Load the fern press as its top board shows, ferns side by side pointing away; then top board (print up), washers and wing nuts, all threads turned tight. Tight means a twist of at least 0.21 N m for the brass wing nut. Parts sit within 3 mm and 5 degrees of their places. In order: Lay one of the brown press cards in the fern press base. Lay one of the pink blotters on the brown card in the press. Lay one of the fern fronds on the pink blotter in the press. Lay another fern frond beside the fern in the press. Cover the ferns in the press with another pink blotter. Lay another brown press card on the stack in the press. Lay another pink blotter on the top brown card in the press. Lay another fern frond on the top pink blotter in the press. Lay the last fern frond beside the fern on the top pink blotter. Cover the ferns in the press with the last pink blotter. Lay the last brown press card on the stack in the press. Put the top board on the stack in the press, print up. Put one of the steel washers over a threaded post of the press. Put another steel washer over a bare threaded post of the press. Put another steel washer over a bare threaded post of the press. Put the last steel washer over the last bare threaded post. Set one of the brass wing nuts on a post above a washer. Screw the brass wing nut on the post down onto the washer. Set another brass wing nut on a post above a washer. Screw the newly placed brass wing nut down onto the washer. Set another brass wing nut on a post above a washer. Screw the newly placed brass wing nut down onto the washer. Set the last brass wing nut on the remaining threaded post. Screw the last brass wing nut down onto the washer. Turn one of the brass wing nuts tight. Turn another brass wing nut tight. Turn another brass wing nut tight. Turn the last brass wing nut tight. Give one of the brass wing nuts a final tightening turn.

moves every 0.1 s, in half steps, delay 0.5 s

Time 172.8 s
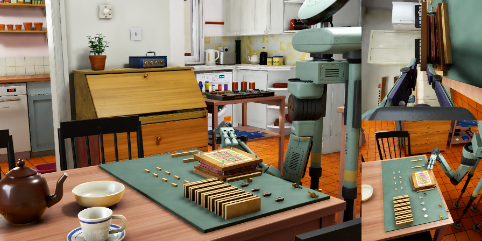C510 R546598653505506400499600506021e610651694

hold
hold
R500500500500500500505
hold
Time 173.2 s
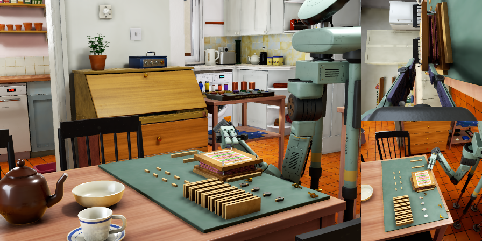C510 R547597653505509401499600509028e610650696

R500500500500500500505
hold
R502500499500500500503
hold
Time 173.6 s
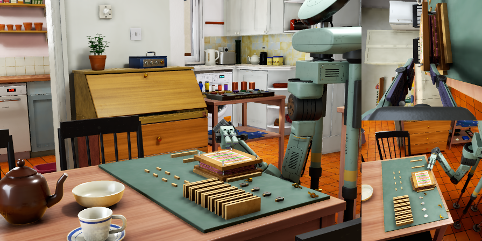C510 R546597653505509401499600509034e610650696

R500502500
R499502508
R498502518
R500500524
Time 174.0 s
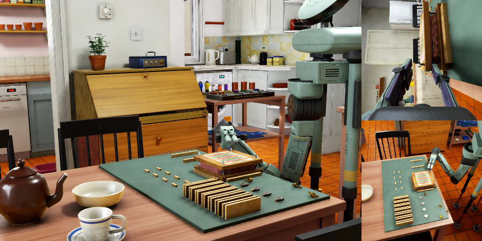C510 R546597653505509401499600509043e610650696

R500500524
R499500516
hold
hold
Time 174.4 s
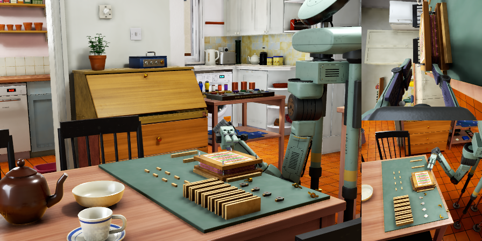C510 R546598654505509401499600509046e610650696

hold
R496496508
R492488516
R488470518
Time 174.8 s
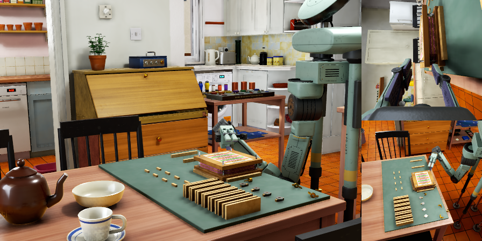C510 R546598658505509401499600509046e610649699

R492452510
R497440495505500504500e478466574
R502440474513500505496
R504456443528498512500
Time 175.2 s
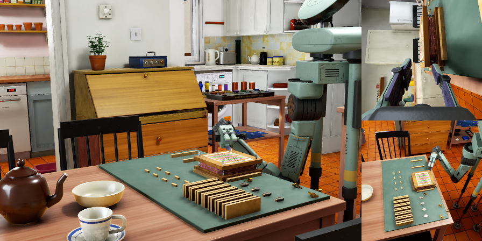C510 R546597659505509401499600509046e610649700

R505476416540496516493
R506486401547496518500
R508488397550494519497
R507492395551492520500
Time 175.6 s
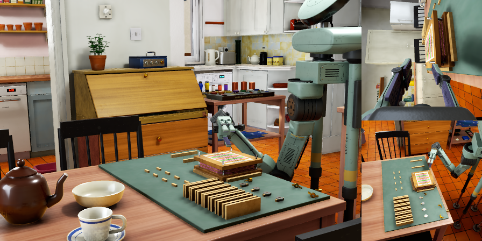C510 R544587660505512401498599512046e607644712

R507496395553490519500
R506500398551490518500
R505502399551490518500
R504508404549488514500
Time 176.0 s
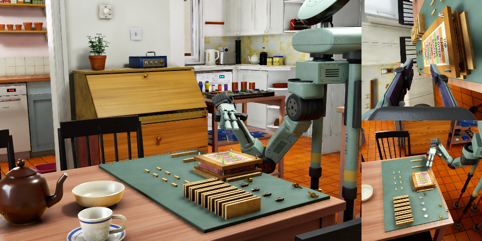C510 R545582643506540409487591539038e593630728

R502514406550486512500
R502518406551486510500
R502520406552484512500
R502522408551484510497
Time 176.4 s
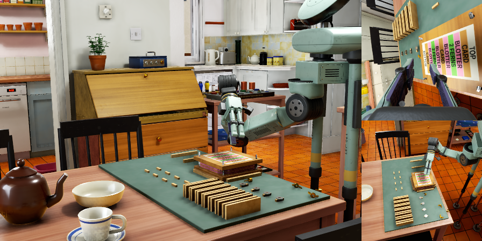C510 R547581622504572431472567568036e562601733

R501524411550484509500
R502532423543486506500e488420357
R501544438534488503500e501440390
R497562465520494501500
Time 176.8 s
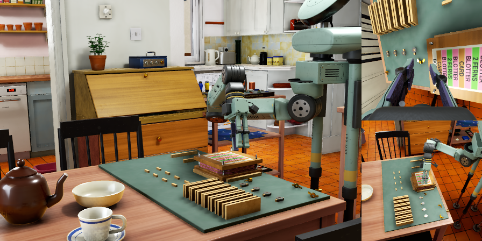C510 R548584603503592461460537584036e537570711

R498574487
R500554500500500500500
hold
hold
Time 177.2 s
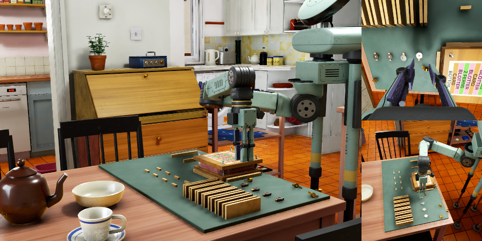C510 R548590586500600494449505586033e530551679

hold
R497510500
R499520498
R500524500
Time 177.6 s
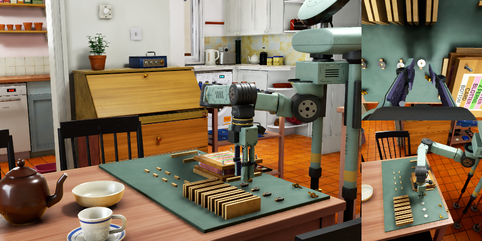C510 R548602583500600500447500585033e530551671

R501520502
R500516500
R500514500
R500510500
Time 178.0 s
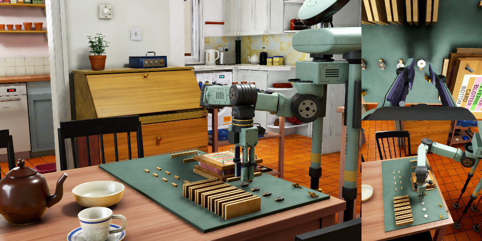C510 R548603583500600500447500585033e530551671

hold
hold
R500500500500500500481
hold
